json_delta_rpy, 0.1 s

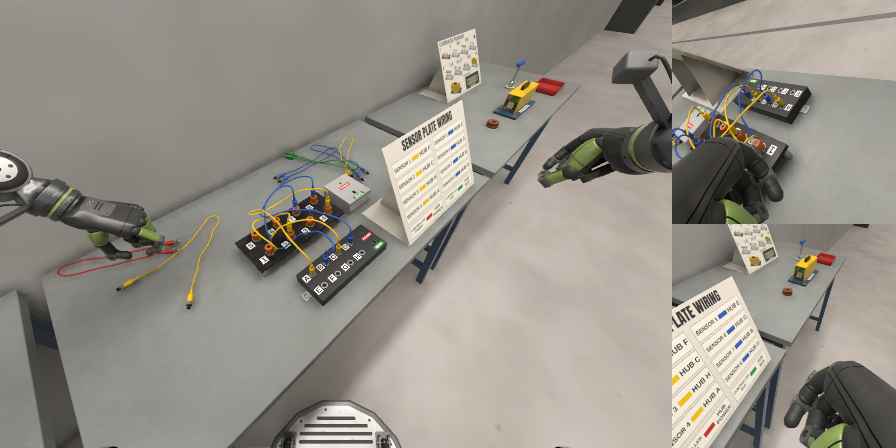R 468 -360 341, 29 37 -88, 77 -63 -1, 11, tips 17 29 106, 17 65 108, 6 44 74, -10 40 66, -22 39 60. L 395 389 194, -9 -1 -100, -23 97 1, 13, tips 17 -27 106, 17 -68 108, 6 -43 74, -10 -40 66, -22 -39 59. Base. Head 0 48. Camera 100 1 620, 67 0 -74, 0 -100 0

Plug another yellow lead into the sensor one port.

{"right": {"position": {"x": 0.0, "y": -0.6, "z": -0.2}}, "left": {"position": {"x": 4.1, "y": -0.9, "z": -9.8}, "rotation": {"roll": -0.6, "pitch": 2.0, "yaw": 0.0}}}
